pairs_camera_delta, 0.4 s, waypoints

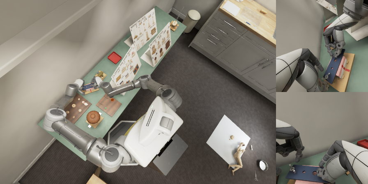R -438 -78 1372, -70 31 64, -20 -95 25, 0, tips 17 40 133, 17 63 136, 7 47 81, -11 43 71. L -510 -44 1319, -22 33 92, -19 91 -37, 19, tips 14 -26 134, 17 -76 136, 7 -47 80, -11 -44 71. Base. Camera 2151, 19 -34 -92

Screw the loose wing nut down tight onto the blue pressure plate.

R: position x=-1 y=+6 z=+12 rotation rx=+0.1 ry=+0.7 rz=-0.1 grip=+19 thumb thumb_x=-4 thumb_y=-20 thumb_z=+4 index index_x=+0 index_y=+0 index_z=+0 middle middle_x=+0 middle_y=+0 middle_z=+0 ring ring_x=+0 ring_y=+0 ring_z=+0 | L: position x=-1 y=+1 z=+0 rotation rx=+0.5 ry=-0.7 rz=-7.0 grip=+1 thumb thumb_x=+0 thumb_y=+0 thumb_z=+0 index index_x=+0 index_y=+0 index_z=+0 middle middle_x=+0 middle_y=+0 middle_z=+0 ring ring_x=+0 ring_y=+0 ring_z=+0
